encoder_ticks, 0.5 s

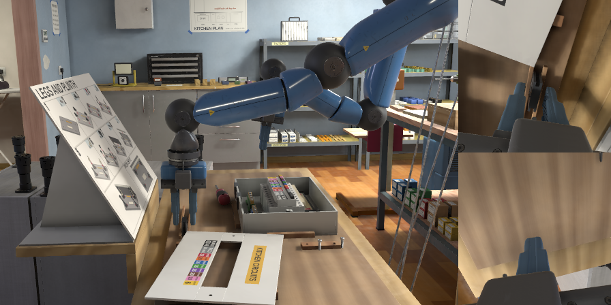R joints 1 6 115 0 -113 -91, 476 -224 116, 14 0 -99, 99 0 14, 0. L joints 1 52 26 0 -78 89, 698 227 46, 2 0 -100, 100 0 2, 25. Torso joints 757. Base. Camera 645 1301 414, -4 -98 -20, -100 5 -1
2063,2116,3360,2050,760,1008,0,2059,2644,2347,2046,1165,3061,25,757,0,0,2048

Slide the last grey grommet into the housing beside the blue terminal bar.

2063,2116,3359,2050,760,1008,0,2059,2649,2335,2046,1173,3061,0,757,0,0,2048
